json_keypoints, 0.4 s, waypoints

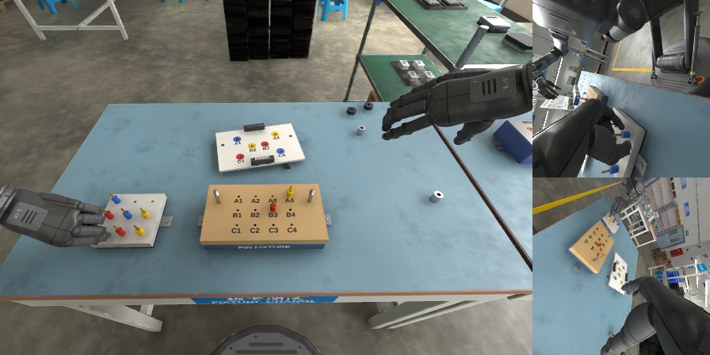R 448 -269 1004, 41 -7 -91, 16 99 0, 96, tips 15 -12 123, 21 106 124, 4 106 125, -13 107 122, -28 104 102. L 348 336 843, 38 -18 -91, 42 91 0, 11, tips 14 -28 124, 15 -65 125, 7 -44 74, -10 -40 66, -21 -39 59. Base. Head 0 44. Camera 140 0 1280, 62 0 -79, 0 -100 0
{"right": {"points": [397.8, -261.0, 1112.8, 438.2, -326.7, 1004.1, 457.1, -212.2, 1003.9], "thumb": [15.0, -12.0, 123.1], "index": [21.1, 105.7, 124.2], "middle": [4.0, 106.3, 125.3], "ring": [-12.5, 106.7, 121.6], "little": [-28.1, 104.4, 102.2]}, "left": {"points": [301.6, 357.2, 951.3, 354.2, 349.9, 842.6, 341.3, 321.6, 842.7], "thumb": [14.5, -28.4, 123.8], "index": [15.0, -65.4, 125.3], "middle": [6.5, -43.5, 74.1], "ring": [-9.5, -40.1, 65.7], "little": [-21.3, -39.0, 59.3]}, "base": [0.0, 0.0, 0.000], "head": [0.000, 0.769]}

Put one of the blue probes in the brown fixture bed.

{"right": {"points": [398.0, -261.0, 1112.9, 438.2, -326.6, 1004.1, 457.2, -212.2, 1003.9], "thumb": [14.9, -12.0, 123.1]}, "left": {"points": [302.7, 355.4, 950.1, 355.2, 348.2, 841.4, 342.7, 320.3, 841.5], "thumb": [14.4, -28.6, 123.8], "index": [14.7, -65.3, 125.1], "middle": [6.4, -43.7, 74.8], "ring": [-9.6, -40.3, 65.4], "little": [-20.5, -39.2, 58.9]}, "base": [0.0, 0.1, 0.000]}
